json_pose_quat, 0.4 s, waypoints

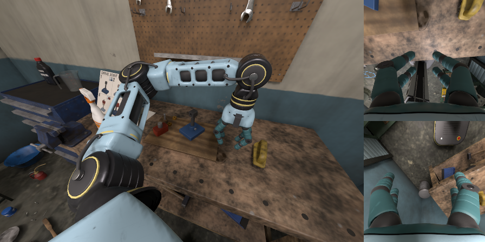R 298 -369 316, 0 0 -100, 0 100 0, 112, tips 19 -66 131, 19 66 131, -19 66 131, -19 -66 131. L 409 185 214, 0 -1 -100, 44 -90 1, 32, tips 19 23 131, 19 -26 132, -19 -26 132, -19 26 132. Base. Head 51 38. Camera 107 67 515, 49 61 -62, 78 -63 0
{"right": {"position": [0.298, -0.369, 0.316], "rotation": [0.001, 0.000, -1.000, -0.002], "gripper": 0.112, "thumb": [0.019, -0.066, 0.131], "index": [0.019, 0.066, 0.131], "middle": [-0.019, 0.066, 0.131], "ring": [-0.019, -0.066, 0.131]}, "left": {"position": [0.409, 0.185, 0.214], "rotation": [0.007, 0.974, 0.226, -0.001], "gripper": 0.032, "thumb": [0.019, 0.023, 0.131], "index": [0.019, -0.026, 0.132], "middle": [-0.019, -0.026, 0.132], "ring": [-0.019, 0.026, 0.132]}, "base": [0.000, 0.000, 0.000], "head": [0.891, 0.664]}

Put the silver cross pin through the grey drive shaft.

{"right": {"rotation": [0.001, 0.000, -1.000, -0.001]}, "left": {"position": [0.410, 0.311, 0.190], "rotation": [0.000, 0.941, 0.338, 0.001], "gripper": 0.020, "thumb": [0.019, 0.020, 0.131], "index": [0.019, -0.021, 0.131], "middle": [-0.019, -0.021, 0.131], "ring": [-0.019, 0.021, 0.132]}}
